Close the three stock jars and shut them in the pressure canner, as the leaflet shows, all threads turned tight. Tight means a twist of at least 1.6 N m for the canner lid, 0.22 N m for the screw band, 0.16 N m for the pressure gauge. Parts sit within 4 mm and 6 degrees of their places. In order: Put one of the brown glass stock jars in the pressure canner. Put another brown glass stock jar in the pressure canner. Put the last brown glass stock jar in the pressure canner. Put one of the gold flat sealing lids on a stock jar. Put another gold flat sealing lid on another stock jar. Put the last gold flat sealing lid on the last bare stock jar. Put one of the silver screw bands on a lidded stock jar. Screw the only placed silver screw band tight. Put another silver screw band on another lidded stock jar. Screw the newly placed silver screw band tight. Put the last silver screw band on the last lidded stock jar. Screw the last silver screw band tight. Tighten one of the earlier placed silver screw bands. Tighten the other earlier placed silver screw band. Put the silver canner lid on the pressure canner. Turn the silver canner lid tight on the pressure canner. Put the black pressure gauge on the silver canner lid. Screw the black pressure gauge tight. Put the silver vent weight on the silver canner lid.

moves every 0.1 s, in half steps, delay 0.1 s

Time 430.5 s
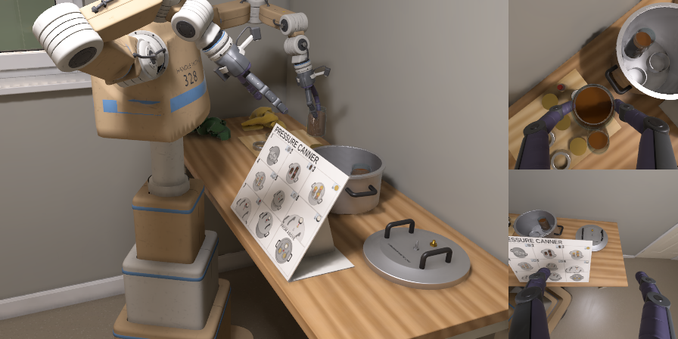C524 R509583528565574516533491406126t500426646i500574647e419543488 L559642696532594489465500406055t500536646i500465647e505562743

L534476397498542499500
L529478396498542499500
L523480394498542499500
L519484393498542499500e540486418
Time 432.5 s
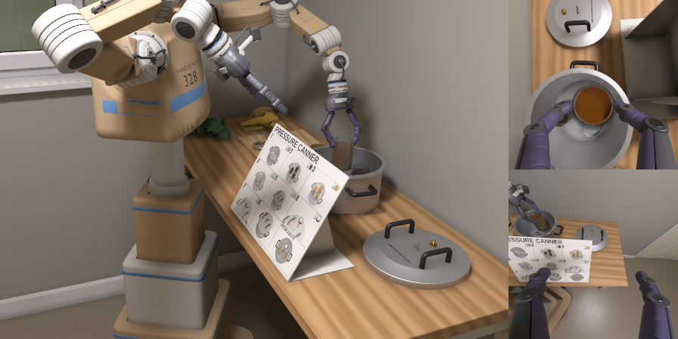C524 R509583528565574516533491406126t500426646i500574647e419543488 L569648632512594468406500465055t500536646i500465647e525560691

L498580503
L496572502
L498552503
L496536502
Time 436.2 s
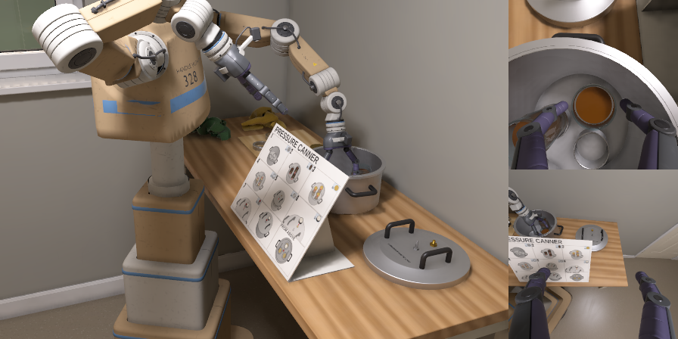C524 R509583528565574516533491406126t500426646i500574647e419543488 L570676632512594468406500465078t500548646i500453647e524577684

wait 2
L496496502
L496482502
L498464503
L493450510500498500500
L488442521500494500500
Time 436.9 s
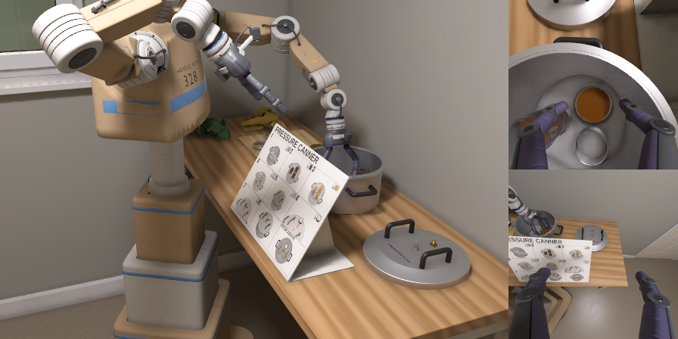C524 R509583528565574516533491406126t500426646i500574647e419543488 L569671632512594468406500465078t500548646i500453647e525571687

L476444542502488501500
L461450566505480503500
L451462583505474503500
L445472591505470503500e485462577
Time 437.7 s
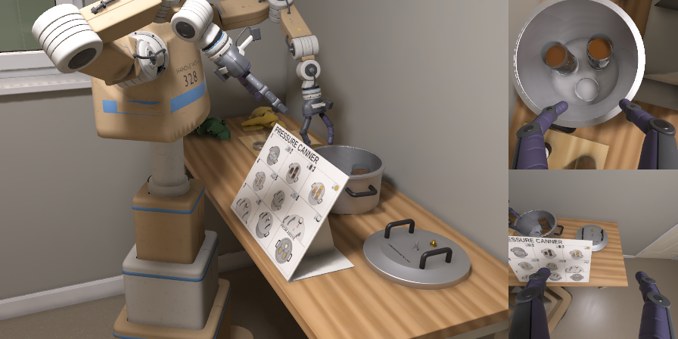C524 R509583528565574516534491406126t500426646i500574647e419544487 L552656664519596479425500434078t500548646i500453647e518556721

L441500601505468506500e458526588
L444504600505468506500
L445508596505468506500e449522572
L444510597505468506500e442526572
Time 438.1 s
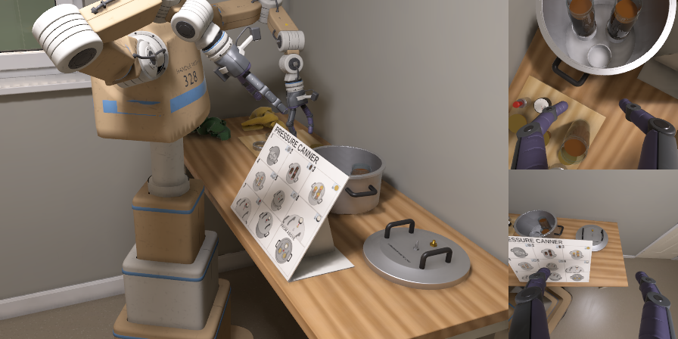C524 R509583528565574516534491406126t500426646i500574647e419544488 L540657686519597487443500418078t500548646i500453647e508561740

L447516592503470507500
L455520581503472507500
L462526564504478505500e454528538
L473526545503486502500
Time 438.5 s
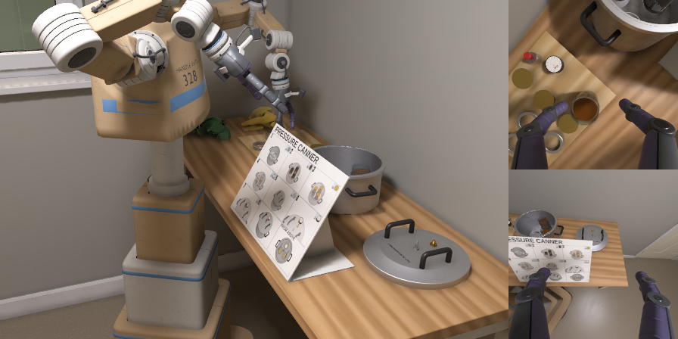C524 R508583528565574516534491406126t500426646i500574647e419543488 L530661704517598493462500407078t500548646i500453647e495567752

L484518523502492501500
L494506508
hold
L498498499
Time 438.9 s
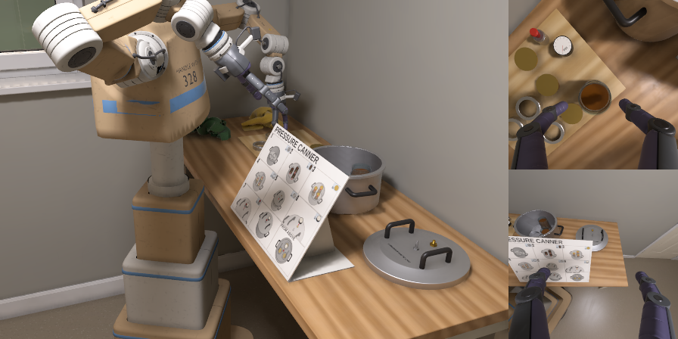C524 R509583528565574516534491406126t500426646i500574647e419543488 L527664709517598495467500406078t500548646i500453647e493569754

hold
hold
hold
L500498497
hold
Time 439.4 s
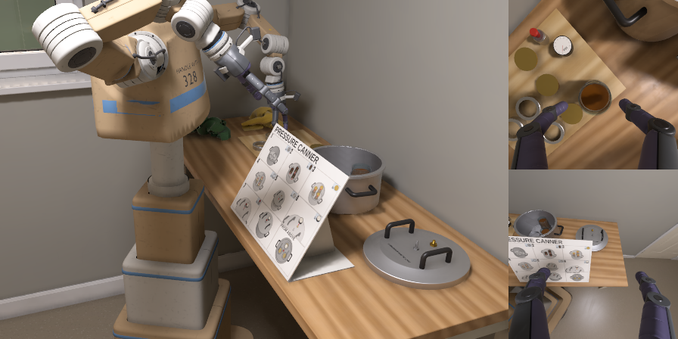C524 R509583528565574516534491406126t500426646i500574647e419543488 L527664709517598495467500406078t500548646i500453647e493569754

hold
hold
L498512499
L500528497
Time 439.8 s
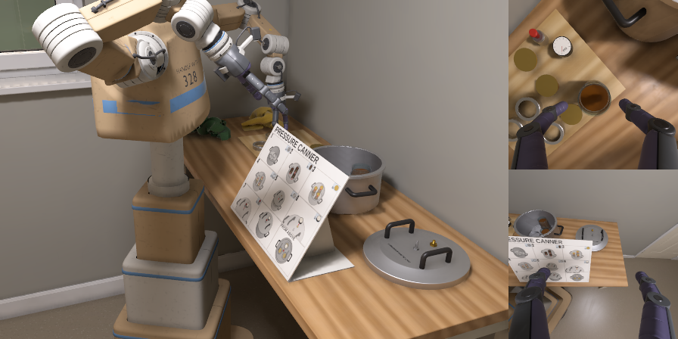C524 R509583528565574516533491406126t500426646i500574647e419543488 L527666708517598495467500406078t500548646i500453647e494569753

L498538499
L498538499
L497532500
L497522500
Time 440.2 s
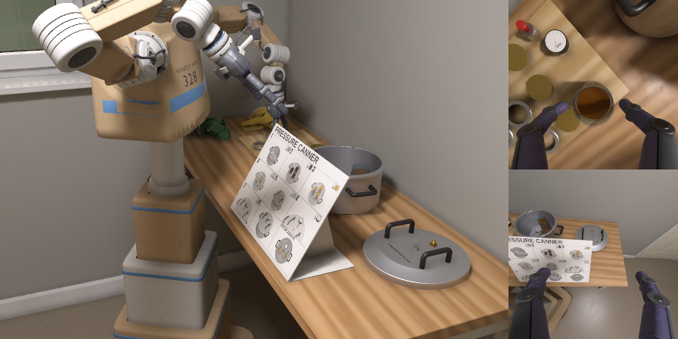C524 R509583528565574516533491406126t500426646i500574647e419543488 L527674708516599495467501406078t500548646i500453647e496573752

L497510500
L497502500
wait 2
Lt500488500i500512500
hold
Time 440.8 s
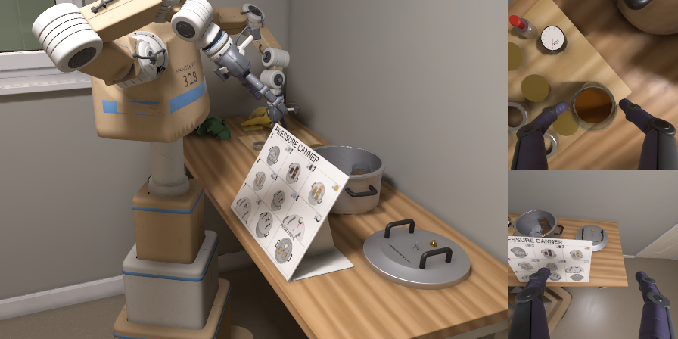C524 R509583528565574516534491406126t500426646i500574647e419543488 L527676708517598495467500406078t500547646i500453647e496574752

Lt500488500i500512500
Lt500498500i500504500
Lt500488497i500519496
Lt500476494i500535490
Lt500472492i500541486
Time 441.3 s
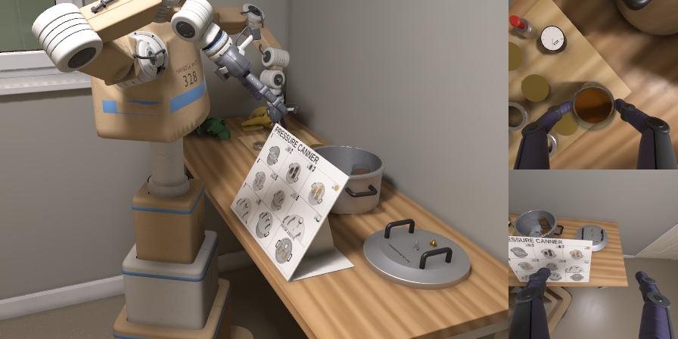C524 R509583528565574516534491406126t500426646i500574647e419543488 L527676708517598495467500406059t500538646i500463647e496574752

Lt500469491i500542484
L499490502t500469491i500541485
L499474502t500470492i500539486
L501454496t500472492i500538487
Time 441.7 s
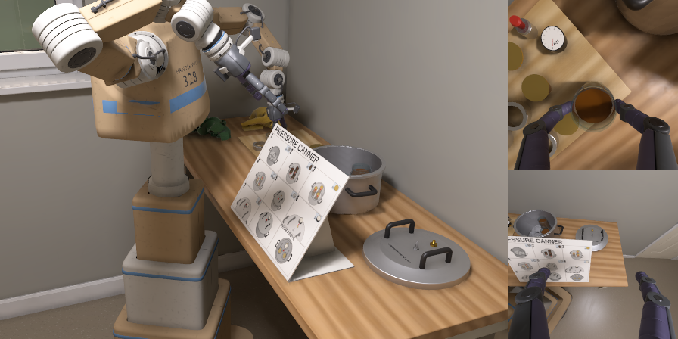C524 R509583528565574516534491406126t500426646i500574647e419543488 L527674708517598495467500406056t500537646i500464646e495573752

L501434491500502500500t500474493i500537488
L510420482500504500500t500475493i500536488
L520412468500506500500t500475494i500535489e524458480
L532412451500510500500i500534489e539450466
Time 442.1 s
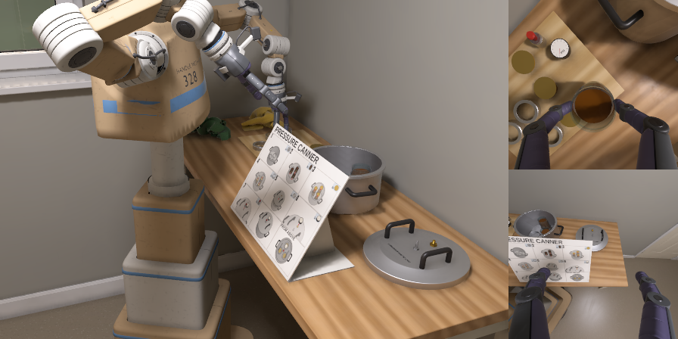C524 R508583528565574516533491406126t500426646i500574647e419543488 L529660706517598494465500406056t500537646i500464646e496566752

L540420440502512501500t500476494
L547430430502514501500i500534490
L551440424500516500500
L555450419500518500500
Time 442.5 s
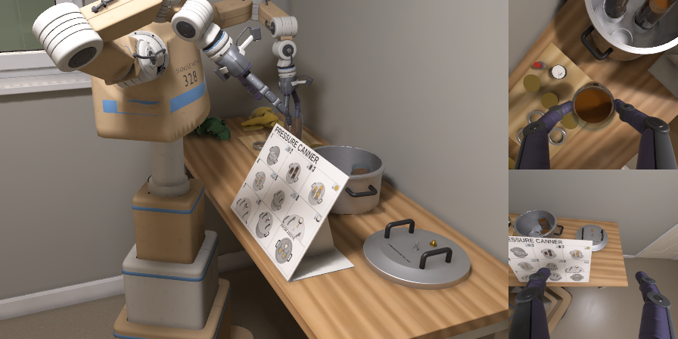C524 R509583528565574516533491406126t500426646i500574647e419543488 L539645692516599493456501410056t500537646i500464647e507557740

L554462416498518499500
L557470415498516499500
L556480417500516500500
L554490420498516499500
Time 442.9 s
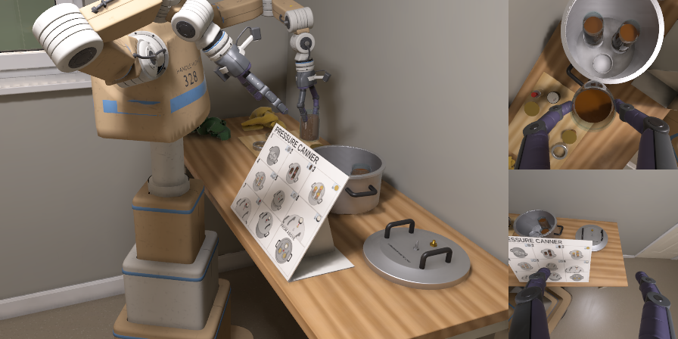C524 R509583528565574516533491406126t500426646i500574647e419543488 L551638673514599491445500417056t500537646i500464647e517553721

L547500430498516499500
L535508451500512497500
L522516469500506497500
L510516485500504497500
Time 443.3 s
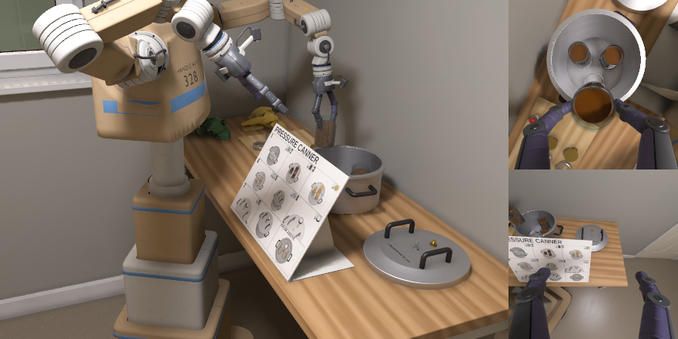C524 R509583528565574516533491406126t500426646i500574647e419543488 L561639659513599489437500423056t500537646i500464647e522554708

hold
hold
L498494503
Lt500477494i500533490
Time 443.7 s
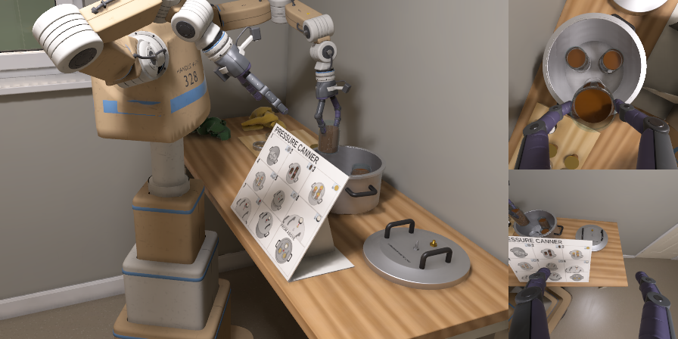C524 R509583528565574516533491406126t500426646i500574647e419543488 L562641657514598489436500424056t500537646i500464647e523555707

hold
hold
L497496505
hold
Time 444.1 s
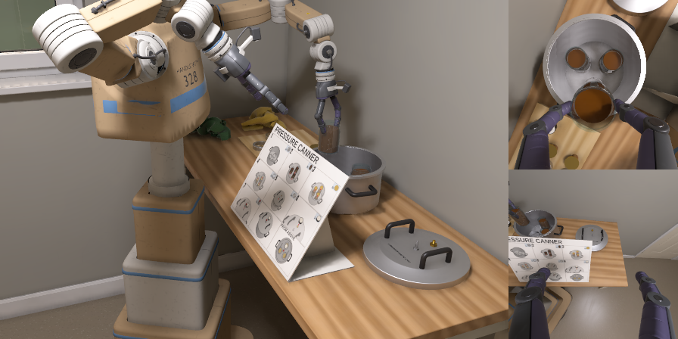C524 R509583528565574516533491406126t500426646i500574647e419543488 L562641657514598489436501424056t500537646i500464647e522555707

hold
hold
L499516502
L502538501
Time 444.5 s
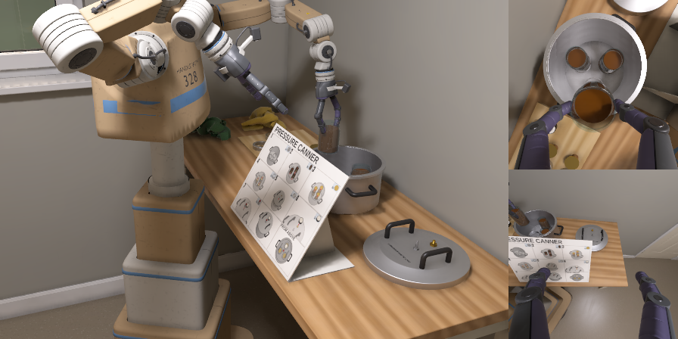C524 R509583528565574516533491406126t500426646i500574647e419543488 L562642658514598489436501423056t500537646i500464647e523556707

L500560503
L499576502
L499578502
L499572502
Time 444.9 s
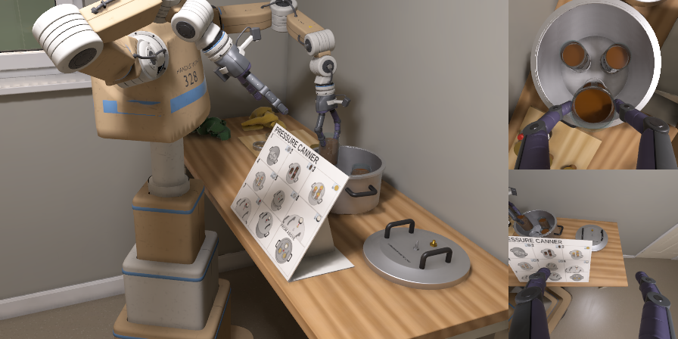C524 R509583528565574516533491406126t500426646i500574647e419543488 L562657658513599489436500424056t500537646i500464647e524566705

L496558502
L496536502
L496514502
hold
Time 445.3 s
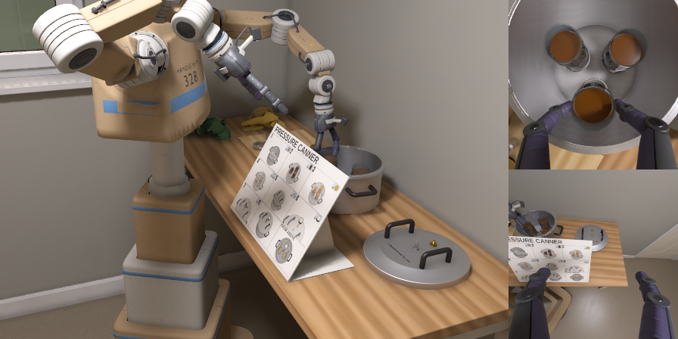C524 R509583528565574516533491406126t500426646i500574647e419543488 L562669657513598489436500424056t500537646i500464647e524573703

L498496503
hold
hold
L499500502
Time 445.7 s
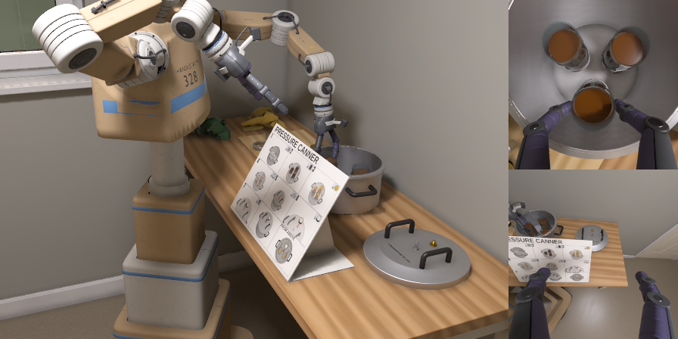C524 R509583528565574516534491406126t500426646i500574647e419543488 L563669657514598489436501424056t500537646i500464647e524573703

L497504500
L497506500
L498506503
L498506503
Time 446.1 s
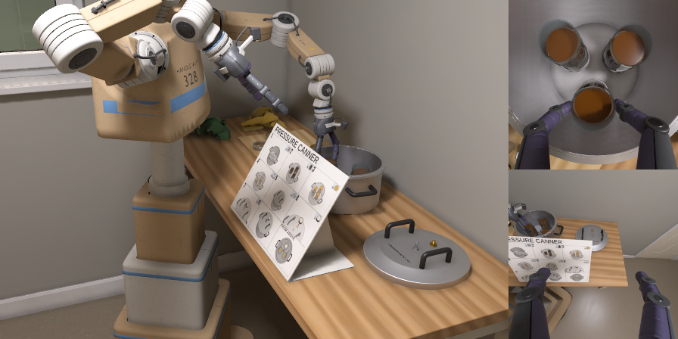C524 R509583528565574516533491406126t500426646i500574647e419543488 L563672657514598489436501424056t500537646i500464647e524574702

L498506503
L496506502
L496508502
L499508502
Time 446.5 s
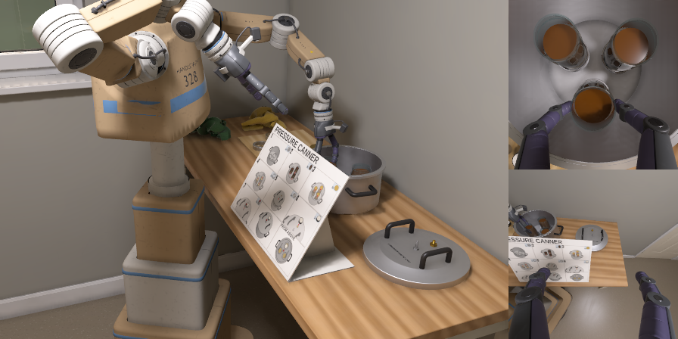C524 R509583528565574516533491406126t500426646i500574647e419543488 L562674657514598489436500424056t500537646i500464647e524576702

L499506502
L496506502
L496506502
L499504502
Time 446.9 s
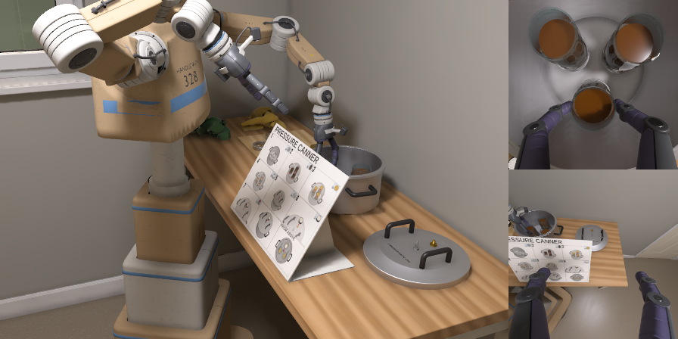C524 R509583528565574516533491406126t500426646i500574647e419543488 L562676657514598489436501424056t500537646i500464647e524577701

L498496503
hold
hold
hold
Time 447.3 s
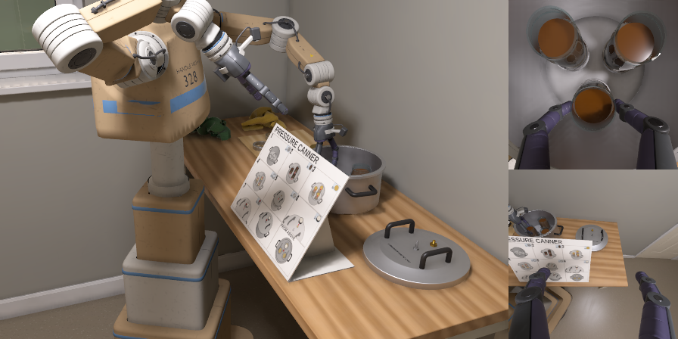C524 R509583528565574516533491406126t500426646i500574647e419543488 L562676657514598489436501424056t500537646i500464647e524577701

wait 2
L499498502t500481496i500527493
Lt500493499i500511498
Lt500501500i500499500
Lt500503500i500497500
Lt500504500i500495500
Lt500508500i500492500
hold
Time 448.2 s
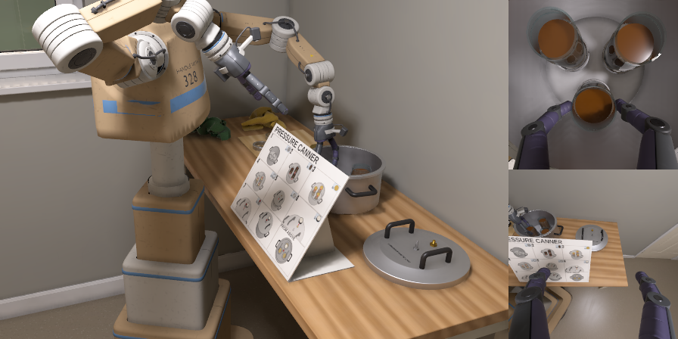C524 R509583528565574516533491406126t500426646i500574647e419543488 L563676657514598489436501424064t500541646i500460647e524577701

Lt500504500i500496500
hold
L496496502t500499500
L496494502
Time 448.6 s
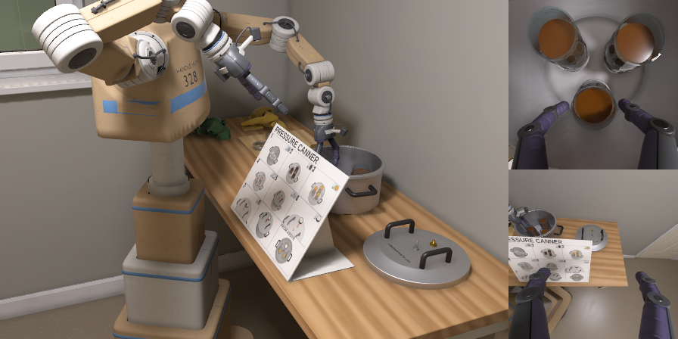C524 R509583528565574516533491406126t500426646i500574647e419543488 L562676657514598489436501424075t500546646i500455647e524577701

L499478502
L498456503
L496436512498496499500
L497422525495492497500
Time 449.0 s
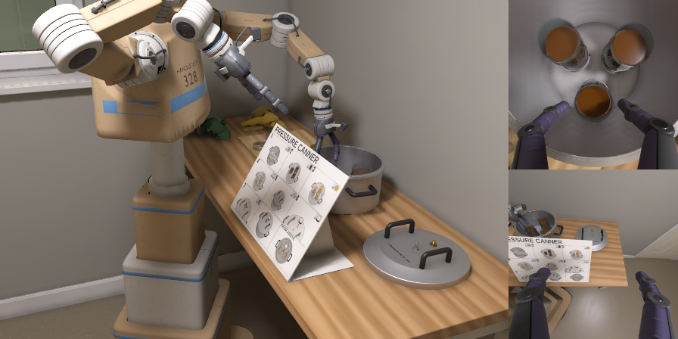C524 R509583528565574516534491406126t500426646i500574647e419543488 L563668658515598489437501423074t500546646i500455647e524572705

L496428551492484490500
L498444579489476485500
L497466601487470481500
L497490613487466476500
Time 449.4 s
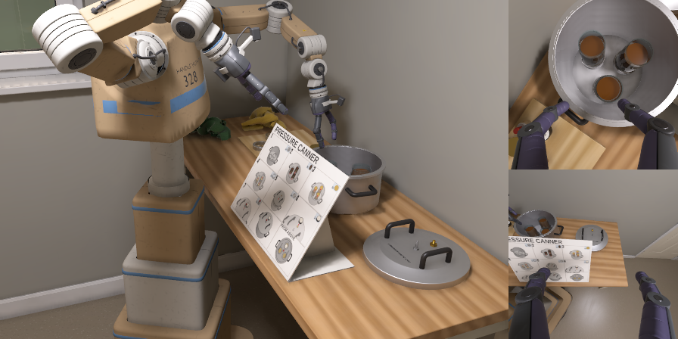C524 R509583528565574516534491406126t500426646i500574647e419543488 L563656674528595485451500413074t500546646i500455647e517566726

L494506616488464472500
L494516616489462470500
L495524614491462471500
L497530613494464471500
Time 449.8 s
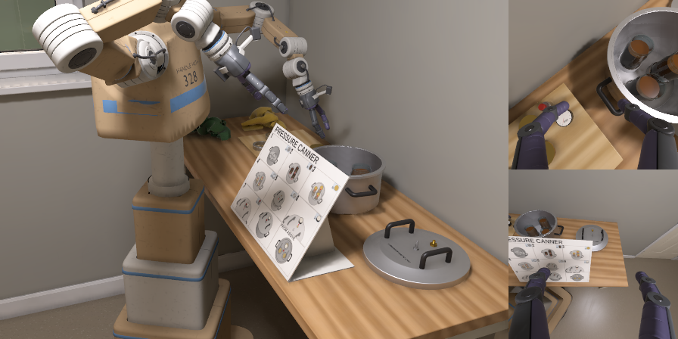C524 R508583528565574516534491406126t500426646i500574647e419543487 L563659699551585488477500403074t500546646i500455647e500572748

L496536610496464470500
L496542607498464472500
L498544604499466470500e463530518
L497550605502466470500e482534505
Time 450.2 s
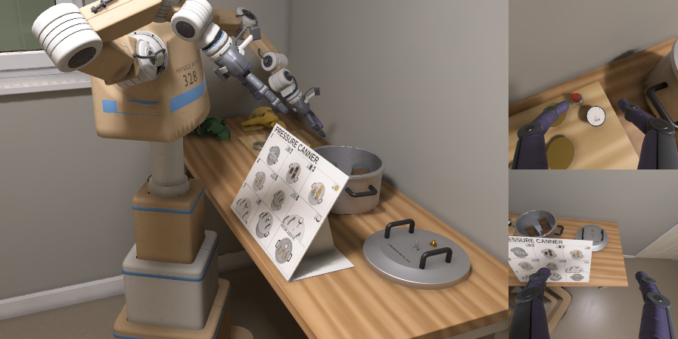C524 R509583528565574516534491406126t500426646i500574647e419543488 L563668723569573503504500400074t500546646i500455647e488579756

L496552595505470472500
L498554582504474476500
L499548558503480482500
L499542536504488488500
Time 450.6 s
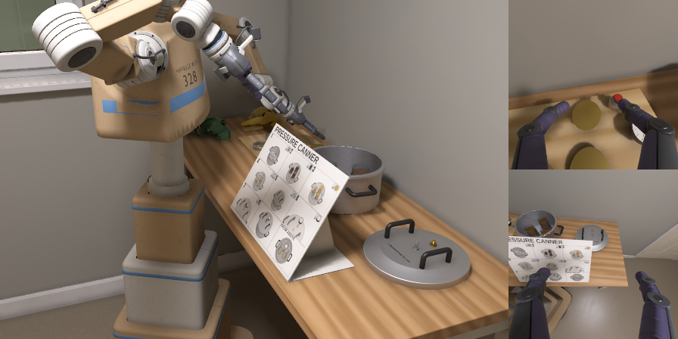C524 R509583528565574516534491406126t500426646i500574647e419543488 L563679742577560520524500403074t500546646i500455647e489588754

L500524514503494492500
L500506500
hold
hold
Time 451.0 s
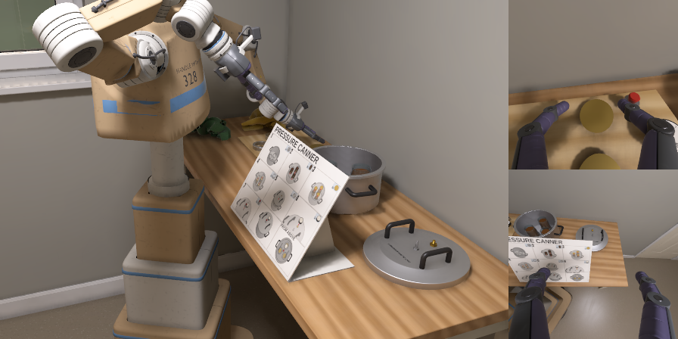C524 R509583528565574516533491406126t500426646i500574647e419543488 L564682744579557523527500404074t500546646i500455647e490592752

L498498499
hold
L500508497
L502526494
L502540494
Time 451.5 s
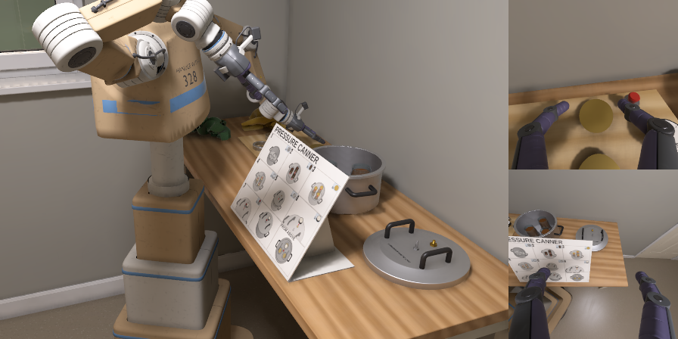C524 R509583528565574516533491406126t500426646i500574647e419543488 L564684744579557522527500404074t500546646i500455647e491594750

L500542497
L497532498
hold
L497500500
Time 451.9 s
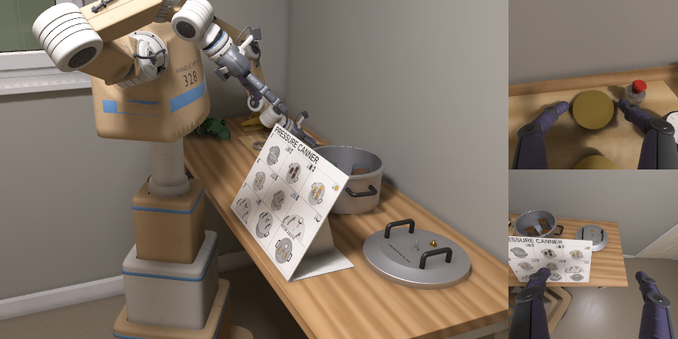C524 R509583528565574516533491406126t500426646i500574647e419543488 L564693743579557522527500404074t500546646i500455647e493600746

hold
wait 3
L500496497
hold
hold
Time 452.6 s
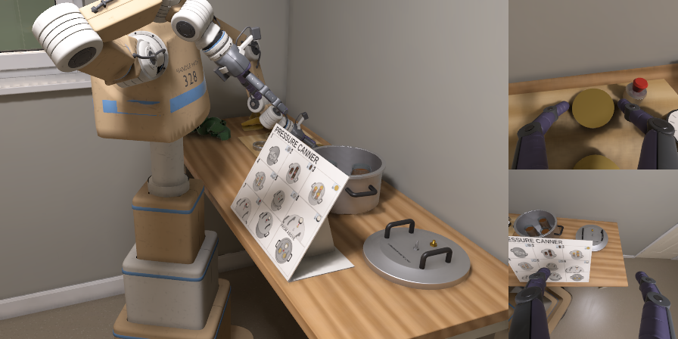C524 R509583528565574516533491406126t500426646i500574647e419543488 L564692743579557522527500404074t500546646i500455647e493600746

hold
L497498500t500489500i500511500
L496498502t500497500i500504500
Lt500496500i500507500
L497494500t500495500i500505500
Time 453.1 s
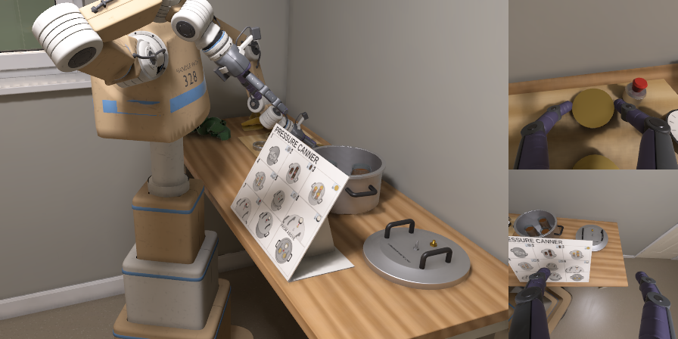C524 R509583528565574516533491406126t500426646i500574647e419543488 L564692743579557522527501404063t500540646i500461647e493600746

L498480499t500495500
L500462497t500499500i500501500
L501444491t500498499i500506499
L503430478500504500500t500497499i500507499
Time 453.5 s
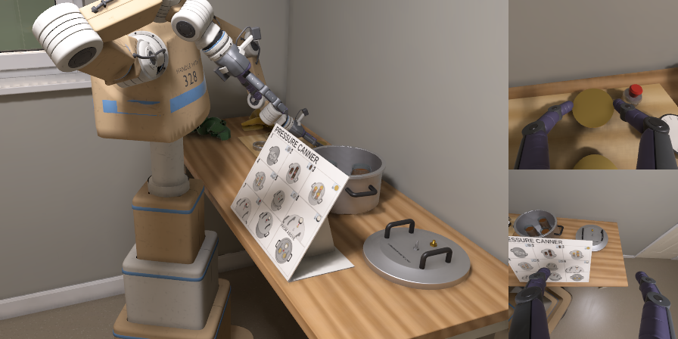C524 R509583528565574516533491406126t500426646i500574647e419543488 L564685742579557523527501404060t500539646i500462647e491594750

L509422455500508500500i500507499
L516422435500510500500t500496500
L519430421500510500500e512472501
L523440408498512499500e524480490
